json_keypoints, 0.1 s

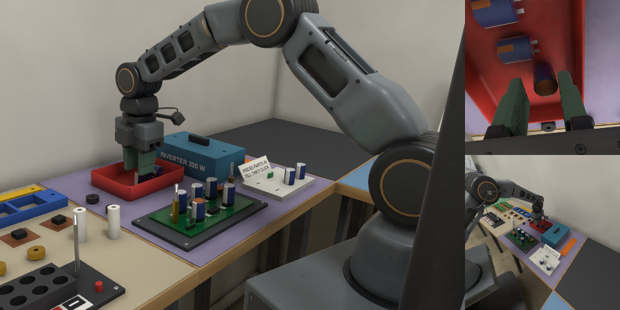R 587 173 54, 1 0 -100, -95 -30 -1, 33. Base. Camera -208 537 378, 75 -58 -32, -59 -80 7
{"arm": {"points": [586.3, 173.6, 174.3, 612.8, 181.3, 54.5, 562.0, 165.0, 54.1]}, "base": [0.0, 0.0, 0.000]}

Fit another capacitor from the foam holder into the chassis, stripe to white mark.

{"arm": {"points": [578.9, 160.0, 203.8, 605.3, 167.6, 84.0, 554.5, 151.4, 83.6]}}
